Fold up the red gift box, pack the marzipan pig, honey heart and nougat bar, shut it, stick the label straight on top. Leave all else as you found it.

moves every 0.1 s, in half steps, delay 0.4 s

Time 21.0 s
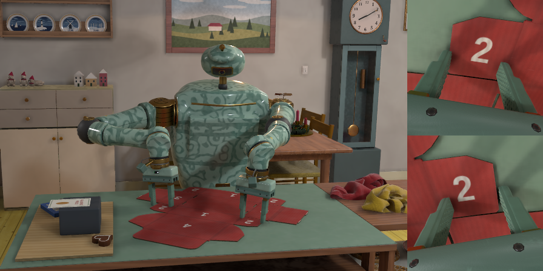C510 R467636663505600496410507543058e399581699 L539635629496600504413494549059e562576693

L460528503510510507500e514510498
L510516477504494505500e549498494
L463528502510510507500e517508498
L510516477502492507500e552496494
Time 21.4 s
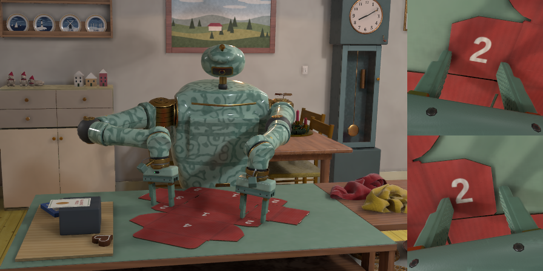C510 R467636664505600496410506543058e399581699 L539635630496600505413494549058e561576693

L464530501508510506500e516508499
L512516477502494504500
L466528502508510506500
R500512493500500497500 L510516477502492507500
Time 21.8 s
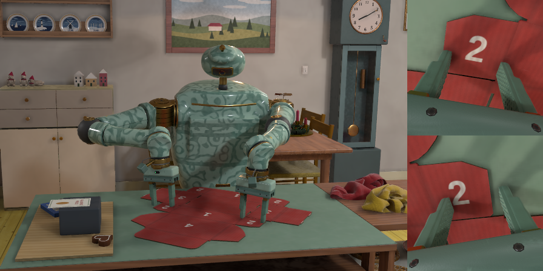C510 R467636664506600497410507543057e399581699 L538635630495600505413493549058e561576693

L466528502510510507500
L510516477504492505500
L467530500509510504500
L511516476501492506500
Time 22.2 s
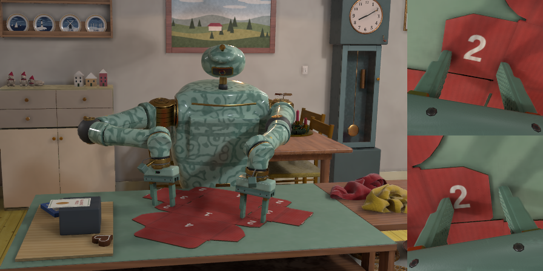C510 R468636664507600497410507543057e399581699 L540635629495600503411494545057e562576693

L466528499508510506500
L511516478502492507500
L464528501510510507500
L512516477502492507500e546494492
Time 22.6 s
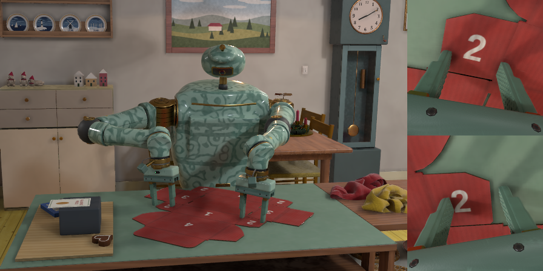C510 R468636664506600497410507544057e399581699 L538635630495600505413493549057e560576693

L466530502509510504500e517506498
L511514478504494505500e549496494
L466530499508510506500e515510496
L515516474501492506500e553496492
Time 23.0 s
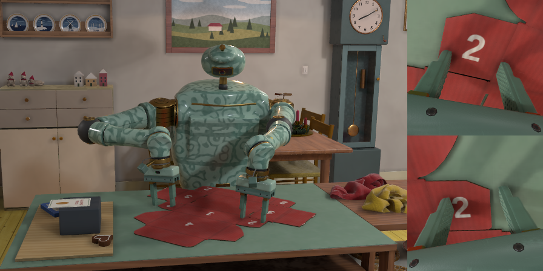C510 R468636664507600497410507544057e399581699 L538635630495600505413493549057e561576693

L464530501508510506500e517508498
L514516475502492504500e550498493
L464530501509510504500
L513516472501492506500
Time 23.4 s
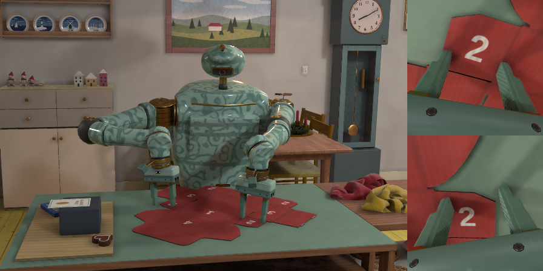C510 R468635664508600497410508544056e399581699 L540635629495600504411494545056e561576693

L466530499506508505500
L515514474502492504500
L466528499509510504500
L510514473499492504500
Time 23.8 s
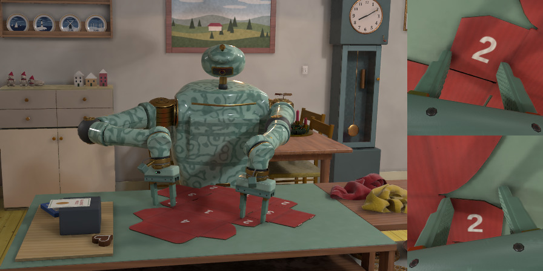C510 R468635664508600497410509544056e399581699 L540635629495600504411494545056e560576693

L453524502507510508500
L507510478501494506500
R494508495 L455518504508512506500
R495492494 L502488477502496504500
